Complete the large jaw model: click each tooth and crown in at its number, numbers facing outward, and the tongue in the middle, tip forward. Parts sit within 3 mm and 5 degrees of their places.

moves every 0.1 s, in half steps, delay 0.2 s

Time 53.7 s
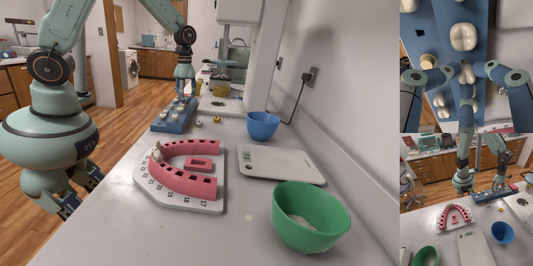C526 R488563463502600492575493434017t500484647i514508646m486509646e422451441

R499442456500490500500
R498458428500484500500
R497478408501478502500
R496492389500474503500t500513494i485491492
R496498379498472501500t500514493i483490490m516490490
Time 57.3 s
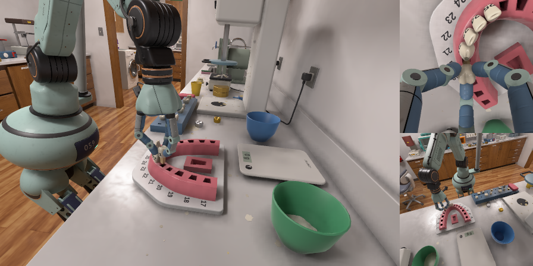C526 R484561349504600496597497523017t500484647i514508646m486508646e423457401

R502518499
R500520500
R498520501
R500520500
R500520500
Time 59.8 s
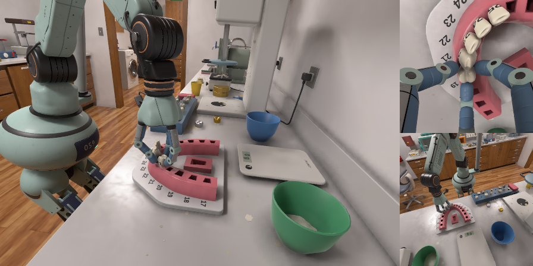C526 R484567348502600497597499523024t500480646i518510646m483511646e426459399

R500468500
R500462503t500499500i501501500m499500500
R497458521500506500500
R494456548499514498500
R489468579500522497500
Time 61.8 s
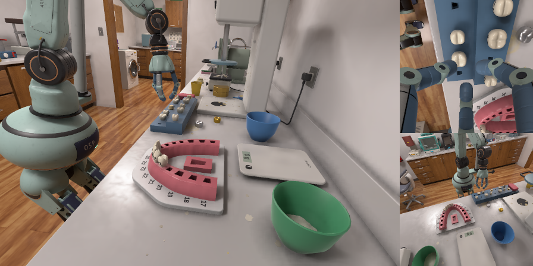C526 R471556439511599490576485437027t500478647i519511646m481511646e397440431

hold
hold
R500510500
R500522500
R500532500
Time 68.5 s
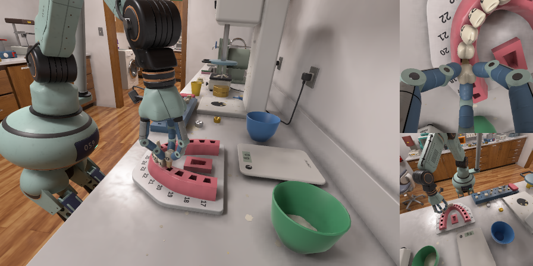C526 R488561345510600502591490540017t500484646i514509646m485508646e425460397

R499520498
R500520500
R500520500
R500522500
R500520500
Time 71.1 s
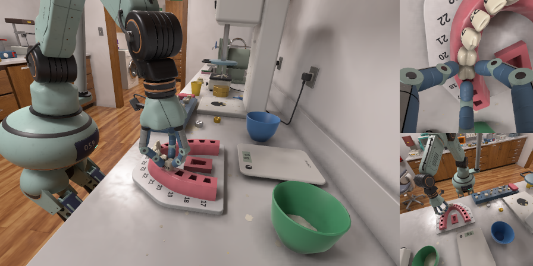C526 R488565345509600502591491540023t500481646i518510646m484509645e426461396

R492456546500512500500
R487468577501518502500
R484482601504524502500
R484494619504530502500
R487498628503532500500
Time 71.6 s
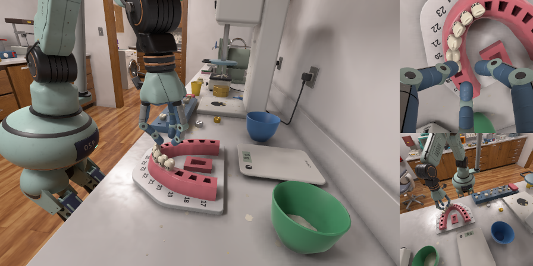C526 R487555354509600502594491532024t500480646i518510646m483510646e421454404

R488500635503532500500
R488500635504534502500
R492500634504534502500
R495500634506532500500
R498500635506532500500
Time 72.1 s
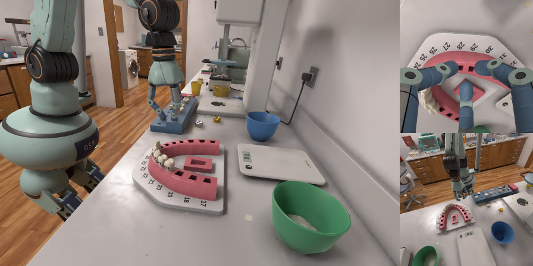C526 R483554389509600500600491503024t500480646i518510646m483510646e410445420

R502500633504534502500
R503500635504534502500
R505500634506532500500
R509500635506532500500
R512500636506534500500
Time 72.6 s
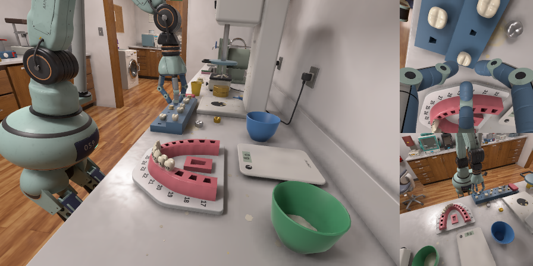C526 R483554425508600499596492472024t500480646i518510646m483510646e405443429

R515500636506534500500
R516502637506534500500
R519502637506534500500
R522502635506532500500
R522506624503530500500
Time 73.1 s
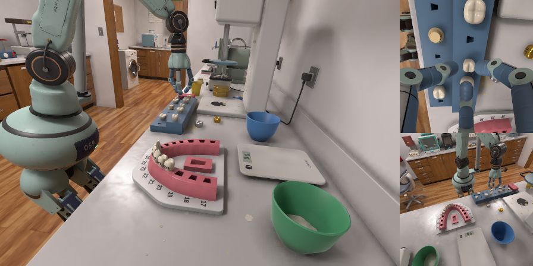C526 R485554457508600499584493446024t500480646i518510646m483510646e411445436

R522512611503528500500
R519520589504522499500
R514524562504514499500
R508516533503508500500
hold
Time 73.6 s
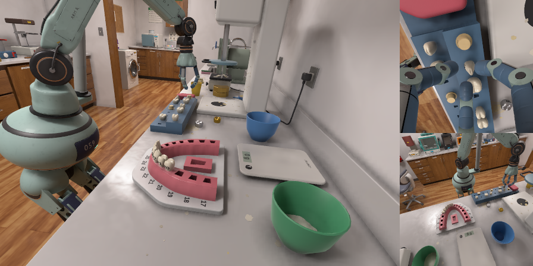C526 R491556490507600498565494425024t500480646i518510646m483510646e422453450

hold
hold
R502512499
R503526497
R503534497499498498500
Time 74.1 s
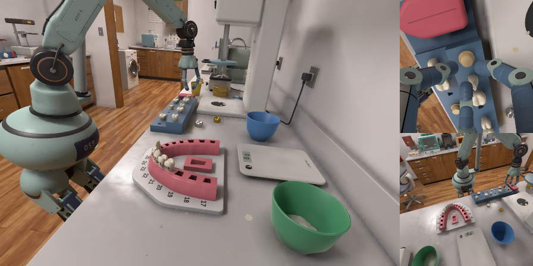C526 R492558496507600499561495421024t500480646i518510646m483510646e424454453

R502534499
R500530500500500500500
R500524500
R500516500
R500508500
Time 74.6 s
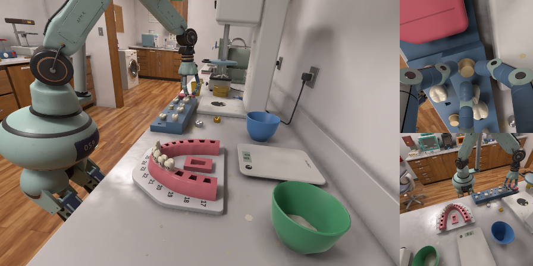C526 R492566496508600499562494422024t500480646i518510646m483510646e427457454

R500504500
hold
hold
Rt500504500i496498500m504498500
hold
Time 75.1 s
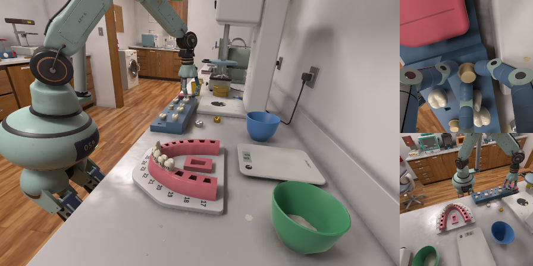C526 R492569496508600499562494422024t500480646i518510646m483510646e428458455

Rt500504500m504498500
Rt500504500i501501500m501500500
Rt500504500
Rt500503498i494497497m506497497
Rt500508495i486492493m514491492
Rt500509494i484491492m516490490
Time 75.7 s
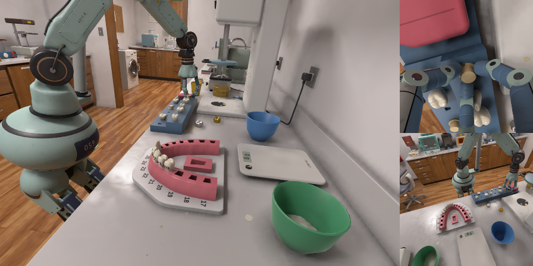C526 R492569496508600499562494422018t500486647i517510647m485509647e428458455

Ri486492493m515491491
Rt500510495i486493493
Rm515492492
Ri485493492m516491491
Rt500511495
R500498500i484492492
R500486500m517490490
R500470500t500512494i483492491
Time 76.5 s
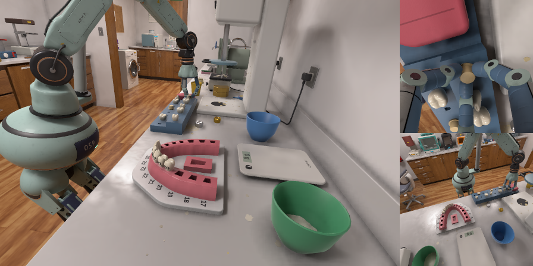C526 R492569496508600499562494422015t500486645i515508646m487507646e428458455

R500454500
R499444496
R496440480500496500500i482491490m518490489
R493444458500490500500t500513494m519490489
R489460430498484501500t500513493m519489488
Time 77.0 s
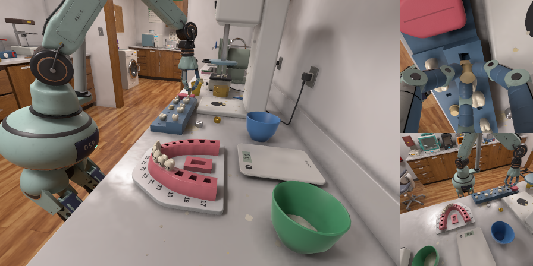C526 R492558495508600499562494422014t500486645i514508646m487507646e424455452

R487480405498478501500t500514493i481491489
R487492390500474503500m520489488
R486498380500472503500
R486500374498472501500
R489500374498472501500
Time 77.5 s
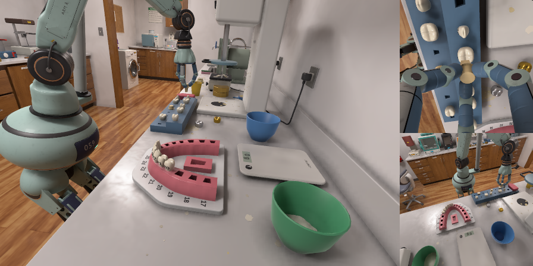C526 R489550475507600501574495433014t500486645i514508646m487507646e415447441

R492500375498472501500
R495500375498470501500
R496500374497470500500
R499502374497472500500
R502502374498472501500
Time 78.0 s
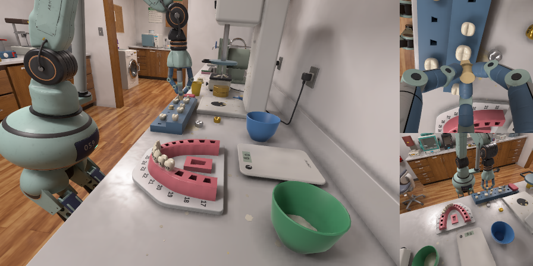C526 R486550441506600504589496455014t500486645i514508646m487507646e407444431

R503500375498472501500
R505500374497470500500
R508500372497470500500
R509502373498472501500
R513502375498472501500
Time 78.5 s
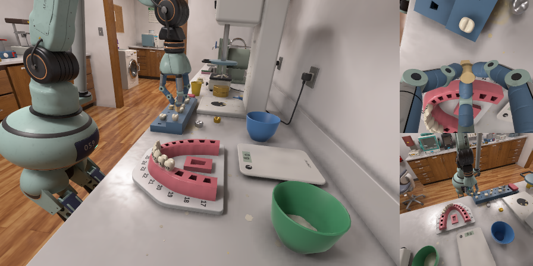C526 R486550407505600506598496481014t500486645i514508646m487507646e410445424

R515502373497470500500
R517502374497470500500
R517500374499472498500
R520502377500472500500
R521506384500474500500
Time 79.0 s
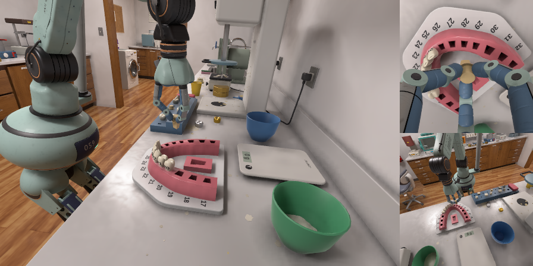C526 R489550370503600507599496511014t500486645i514508646m487507646e420452411

R520512398499476498500
R516520420499482498500
R511526445499488498500
R506518471497494500500
R502506490
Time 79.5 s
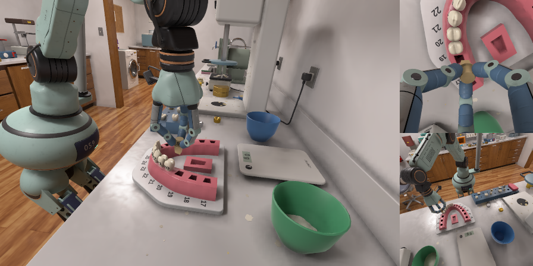C526 R494553344502600509595495531014t500486645i514508646m487507646e429465394

hold
hold
hold
R500510503496498495500
R500520503495496494500
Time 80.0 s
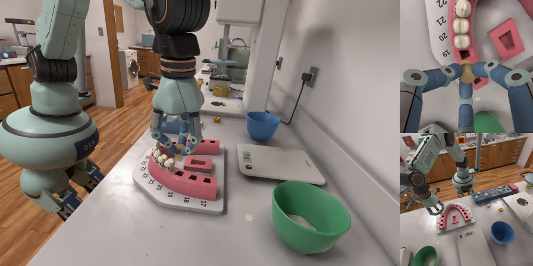C526 R494555341502600508594495534014t500486645i514508646m487507646e431468391

R498526504496496495500
R498530501
R500524500
R500516500
R500508500
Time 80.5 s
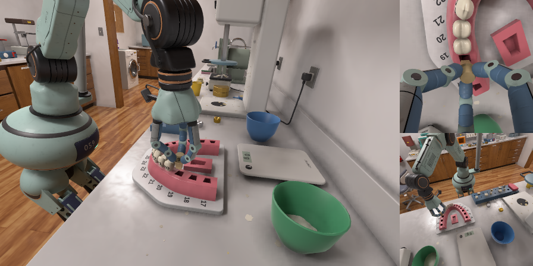C526 R494561341505600506593493536014t500486645i514508646m487507646e430467392

hold
hold
R500506500
R500514500
R500518500
R500520500t499513493
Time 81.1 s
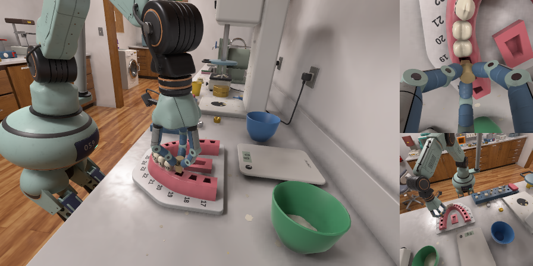C526 R494563341505600505593493536014t500486645i514508646m487507646e431467392

R500520500t499513493
R500520500t499513493
R500520500t499513493m520489487
R500520500t499513493
R500520500t499513493m519489488
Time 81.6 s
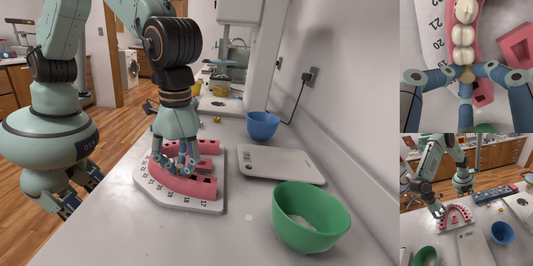C526 R494568341505600505593493536014t500486645i514508646m487507646e432469391

Ri481489488m520489488
R500510500
R500504500
R500498500
R500494500
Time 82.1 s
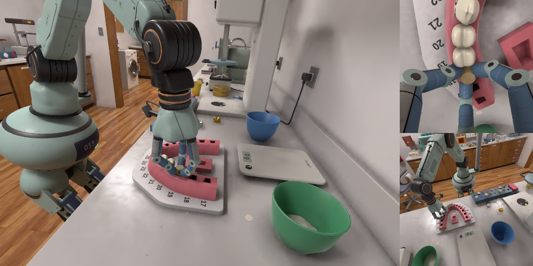C526 R494569341506600505593493536014t500487645i514508646m487507646e432469391

hold
hold
R500496500t500507497i490494495m511494495
R500498500t500501500i499500500m501500500
Rt500498500i502501500m498501500
hold
Rt500499499
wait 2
R500492500
R500480500
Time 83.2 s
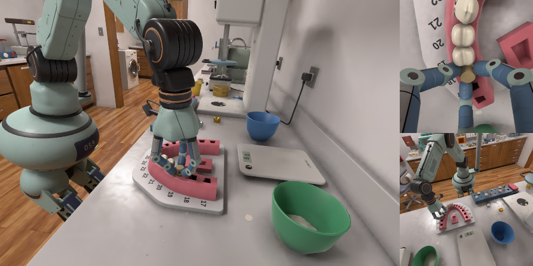C526 R494569341505600505593493536019t500484645i516509646m484508646e432469391

R500468500
R500462503t500493501i505503500m494504500
R504458520500496500500t500488501i508505500m490506500
R510458542498492501500i508505501m491506500
R515468566498486501500
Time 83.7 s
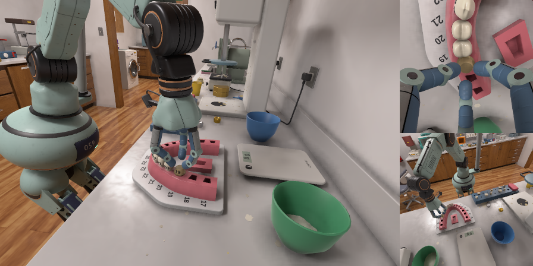C526 R494562341505600505593493536022t500482645i517510646m484509646e431467392

R521482588497480500500t500497500
R527494604497474500500
R527498614498472501500
R527500617498474501500
R530500617498474501500
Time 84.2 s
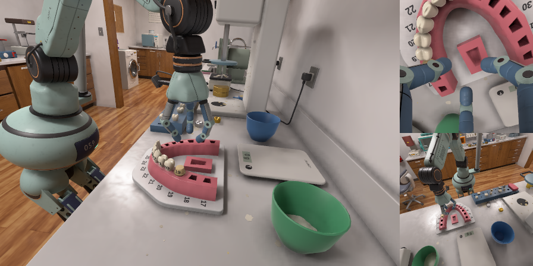C526 R499555360505600504586494550042t500471646i525514647m475514646e429460403

R529500618498472501500
R527500617498472501500
R529500618500472500500
R530500617500472500500
R530502617498472501500
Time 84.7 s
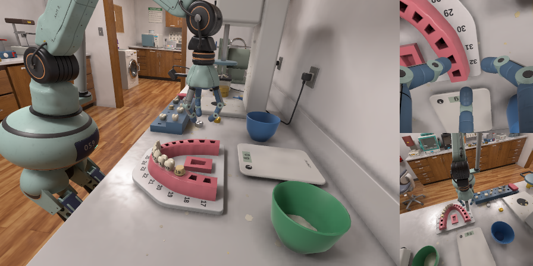C526 R507555392502600502571497571042t500471646i525514647m475514646e430457416

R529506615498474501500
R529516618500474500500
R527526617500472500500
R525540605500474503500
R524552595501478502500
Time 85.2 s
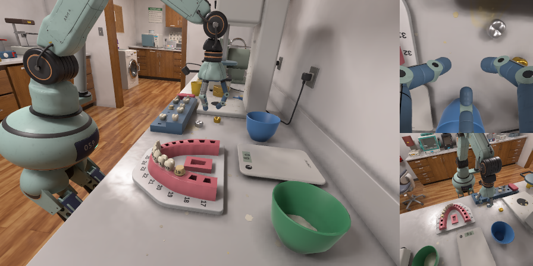C526 R515557424501600501550499586042t500470646i525514647m475514646e434459428

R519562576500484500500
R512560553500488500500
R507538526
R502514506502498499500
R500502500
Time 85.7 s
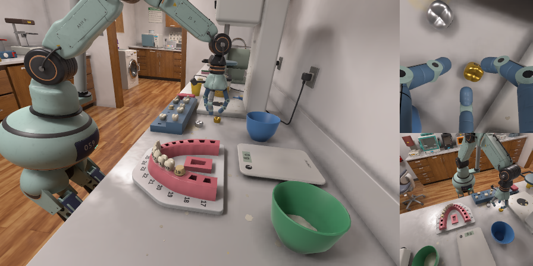C526 R520571447499600500534501594042t500470646i525514647m475514646e444468437

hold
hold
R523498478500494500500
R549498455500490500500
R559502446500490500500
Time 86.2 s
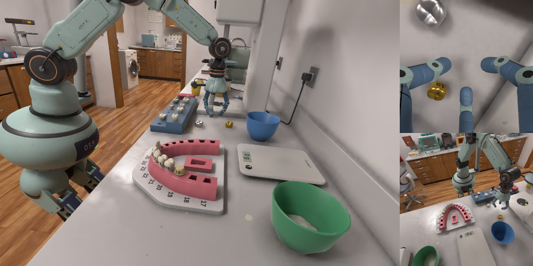C526 R521573448500600500533500594042t500470646i525514647m475514646e445469437

R553502451500490500500
R532500470
R512500490499498498500
hold
R498500501
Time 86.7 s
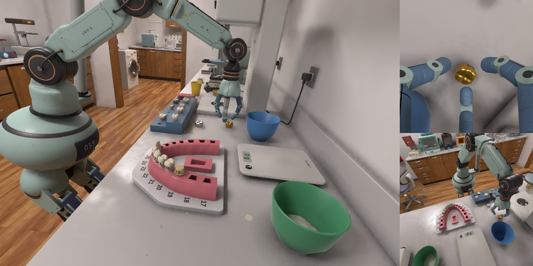C526 R533573437499600501525500597042t500470646i525514647m475514646e452478433

R500500500i499500500
R508502503t500503499i495497498m505497498
R517504507500498500500t500499500i499500500m501500500
R519504507t500503499i495497498m505497498
R518506506t500500501i503501501m498501501
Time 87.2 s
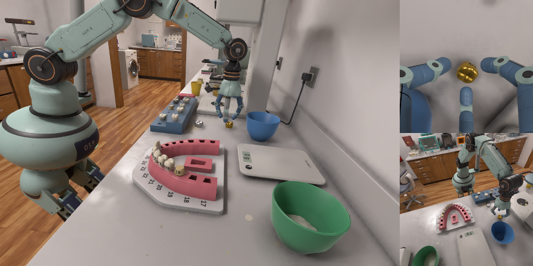C526 R534573437500600500525500597040t500471646i524514646m475514646e453479433

R511514504t500500501
R504522502
R500522500
R500520500
R500512500
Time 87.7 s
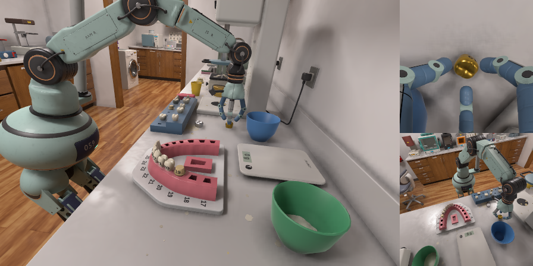C526 R537575438500600500524500597040t500472647i524514646m476514646e456483434

R500506500
R500502500
R500502500500498500500t500505500i495498500m504498500
hold
Rt500505500i495498500m504498500
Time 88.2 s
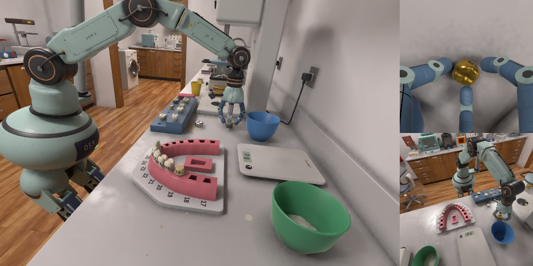C526 R537579438500600500524500597041t500471647i525514647m475514646e456485434

Rt500505500i495497500m504498500
Rt500505500i495497500m504498500
Rt500504498i495497497m505497498
R500500500t500514493i483490490m517490491
Rt500522488i473484481m527484482
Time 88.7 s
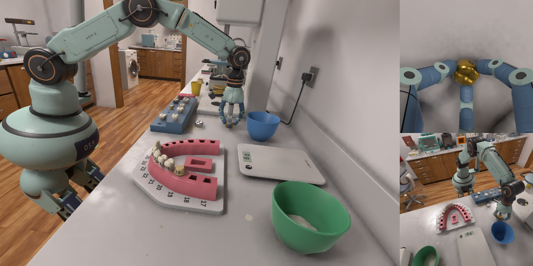C526 R537579438500600500523500597030t500478647i519512647m479512647e456485434

Rt500525486i470483479m530483479
Rt500523487i471484480
Ri472484481
Ri473486482m530483479
Rt500521489i473487483
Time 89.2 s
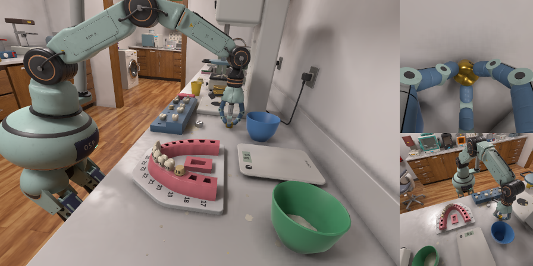C526 R537579438500600500523500597024t500481645i516508645m481511646e456485434

R500500500
R500492500
R500480500
R500468500t500515492i475491485m526485483
R500458497500504500500t500513494i475493486m525486484
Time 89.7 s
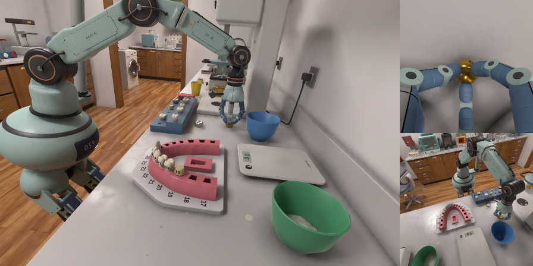C526 R537578438500600500523500597019t500484644i515507645m482510645e456484434

R495444488500518500500t500513493i474492485m526485483
R489434475500536500500t500514493i473492484m527485482
R480432459501558502500t500515492i472492483m528485481
R475436447501576502500t500516491i472492481m529485479
R473442436500590500500
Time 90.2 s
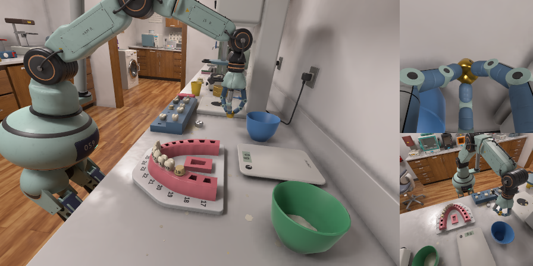C526 R536563434500600500541500591018t500485644i515506645m482509645e452478432

R471450430500598500500
R468460427501602502500t500515491i471492481
R468470427501604502500
R467482428500604500500
R468490430500602500500
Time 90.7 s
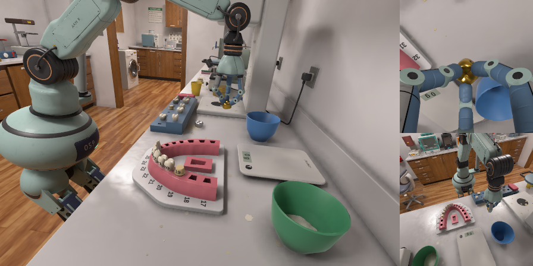C526 R529551418500600500594500535018t500486644i515507645m482509645e444468425

R470496428501602502500t500514492i471493481m529485480
R470500428500602503500
R470500428498602501500
R468500430498602501500
R467500428500604500500
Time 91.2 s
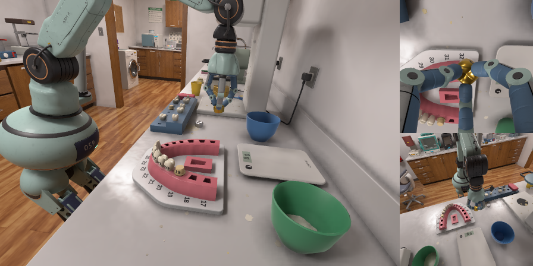C526 R519548397499600500576501435018t500486644i515507645m482509645e438463418

R470500428500604500500t500513493i470494481
R470500428498604501500
R470500428498602501500
R468500427498604501500t500510495i473495484m528488483
R468500427500604500500t500506498i477499488m523490487
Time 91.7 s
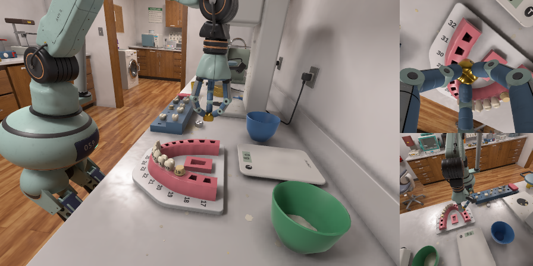C526 R511548379499600501499501400018t500486644i514508645m482509645e434462411

R468500430500604500500t500502499i482501491m519493490
R468500430498604501500t499499501i483500492m522494489
R470500428498602501500t500504498i487491492m517494492
R470502428497602500500t500505497i486489491m518494491
R471506433498594501500t500509496i491490494m510495496
